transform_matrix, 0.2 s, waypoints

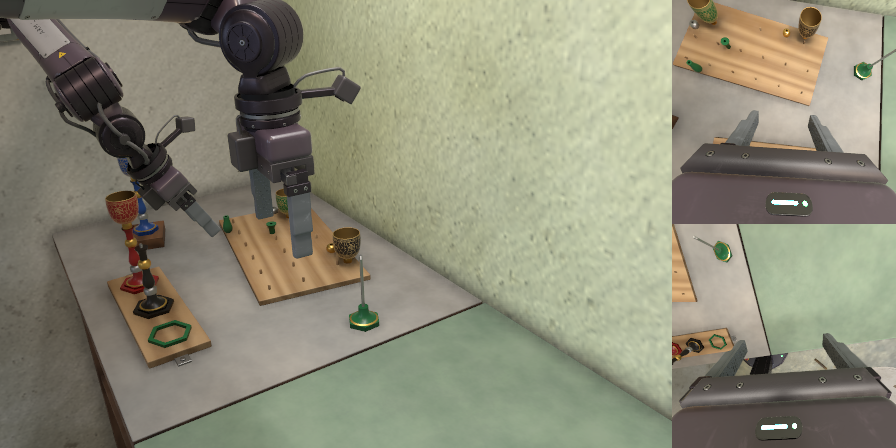R 528 -264 1111, 0 0 -100, 0 -100 0, 110. L 514 113 977, 51 6 -86, 12 -99 0, 72. Base. Camera 320 -886 1406, 37 83 -42, 90 -43 -6
right matrix: 1.000 0.000 -0.004 0.528 0.000 -1.000 -0.001 -0.264 -0.004 0.001 -1.000 1.111; gripper: 0.110
left matrix: 0.854 0.117 0.507 0.514 0.100 -0.993 0.060 0.113 0.511 0.000 -0.860 0.977; gripper: 0.072
base: 0.000 0.000 0.000

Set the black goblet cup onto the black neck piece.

right matrix: 1.000 0.000 -0.003 0.527 0.000 -1.000 -0.001 -0.264 -0.003 0.001 -1.000 1.111
left matrix: 0.855 0.030 0.517 0.565 0.025 -1.000 0.017 0.109 0.517 -0.002 -0.856 0.972
